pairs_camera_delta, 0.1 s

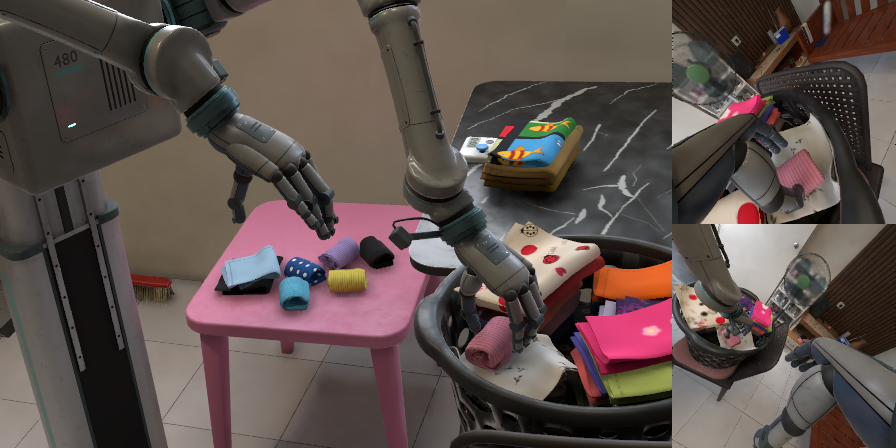R -60 -9 1216, 9 87 48, 94 8 -32, 93, tips 15 -10 122, 21 103 119, 4 105 123, -13 105 119, -28 101 98. L 213 143 1385, 9 87 49, -74 -27 62, 56, tips 15 -12 122, 21 -83 123, 4 -82 123, -12 -83 120, -27 -83 106. Camera 1549, -9 -87 -48

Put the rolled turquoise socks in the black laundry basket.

R: position x=+0 y=+0 z=+0 | L: position x=-4 y=-30 z=-11 rotation rx=+0.0 ry=+0.0 rz=+0.0 grip=+1 thumb thumb_x=+0 thumb_y=+1 thumb_z=+0 index index_x=+0 index_y=+0 index_z=+0 middle middle_x=+0 middle_y=+0 middle_z=+1 ring ring_x=+0 ring_y=-1 ring_z=+0 little little_x=+0 little_y=-2 little_z=+0
